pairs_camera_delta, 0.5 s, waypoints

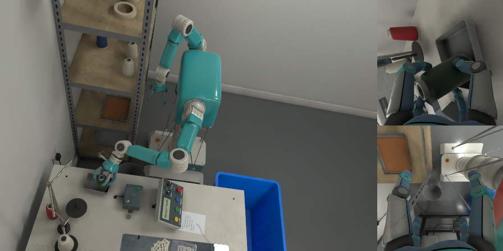R -199 -194 2063, -20 56 80, 65 69 -32, 126, tips 0 -73 123, 72 0 123, 0 72 123, -72 0 123. L -445 284 1643, -56 82 11, -41 -39 82, 57, tips 0 40 123, 29 0 121, 0 -31 122, -41 0 123. Camera 2443, 20 -57 -80

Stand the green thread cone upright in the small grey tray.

R: position x=+0 y=+0 z=+0 | L: position x=+0 y=+1 z=+1 rotation rx=+0.0 ry=+0.1 rz=+0.0 grip=+9 thumb thumb_x=+0 thumb_y=+5 thumb_z=+0 index index_x=+4 index_y=+0 index_z=+0 middle middle_x=+0 middle_y=-5 middle_z=+0 ring ring_x=-5 ring_y=+0 ring_z=+0
